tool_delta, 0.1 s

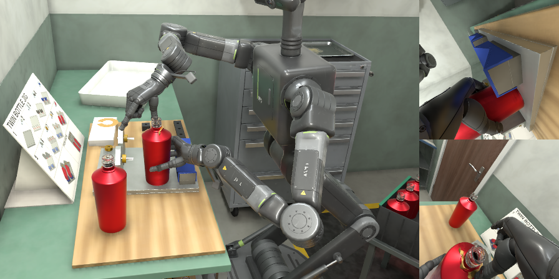R -178 539 1104, -16 98 -13, -74 -20 -64, 72, tips 12 -12 122, 15 106 124, 6 44 74, -10 40 66, -22 39 59. L -137 664 1116, -95 30 -8, 7 -3 -100, 70, tips 17 -3 125, 21 -90 128, 4 -86 126, -13 -89 121, -28 -102 104. Base. Camera 762, 2 46 89, 100 -5 0

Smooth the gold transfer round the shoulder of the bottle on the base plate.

R506497500500500500499t506501500i500500500m500500500r500500500l500500500 L500500500500501500485t498449491i499523501m500521495r500505500l500504502 B500500500
